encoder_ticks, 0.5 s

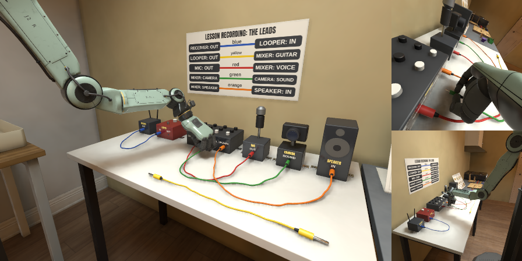R joints 31 19 68 -32 -72 90, 545 -386 23, 23 -1 -97, -34 -94 -7, 0, tips 23 42 128, 26 64 131, 8 54 75, -14 53 67. Torso joints 742. Base. Camera -259 -622 375, 90 31 -30, 32 -95 -1
2399,2267,2821,1682,1232,3072,0,23,42,128,26,64,131,8,54,75,-14,53,67,742,0,0,2048

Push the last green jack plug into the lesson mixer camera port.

2399,2293,2782,1685,1254,3060,0,24,49,125,27,56,126,8,54,75,-14,53,66,742,0,0,2048
